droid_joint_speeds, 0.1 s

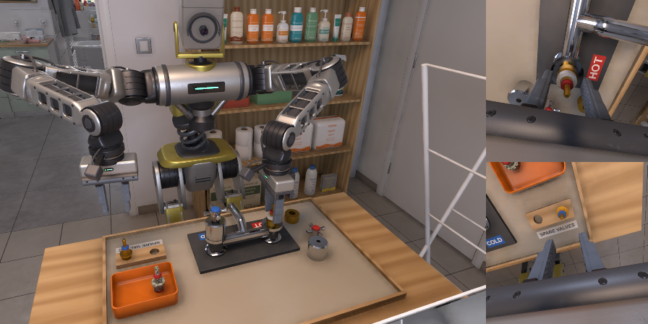R joints 122 59 -124 105 -76 81 -135, 430 -301 995, 0 0 -100, -10 -100 0, 36. L joints 106 16 -117 81 -71 71 146, 491 64 938, 0 0 -100, -100 5 0, 44. Torso joints 414. Base. Camera 1138 -274 1437, -84 33 -44, 35 94 2

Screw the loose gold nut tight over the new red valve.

[0.00, 0.00, 0.00, 0.00, 0.00, 0.00, 0.00, 0.67, 0.23, 0.17, 0.08, 0.19, 0.11, 0.17, 0.04, 0.60, 0.000, 0.000, 0.000, 0.00]
